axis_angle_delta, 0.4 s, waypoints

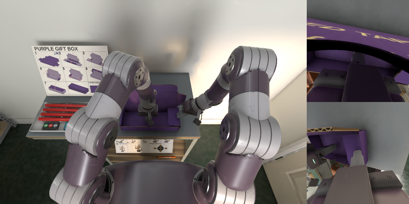R 416 -139 72, 10 50 -86, 5 -86 -50, 0. L 414 30 27, 0 3 -100, -1 -100 -3, 0. Base. Head 0 55. Camera 13 -1 770, 57 0 -82, 0 -100 0

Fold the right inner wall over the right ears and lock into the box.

right position: 0.0 0.6 -0.9; rotation: -0.90 -0.40 -0.17 0.3; gripper: 0.0
left position: 0.0 -5.7 6.3; rotation: -1.00 0.03 0.01 20.3
base: 0.0 0.0 0.0
head: 0.0 0.1
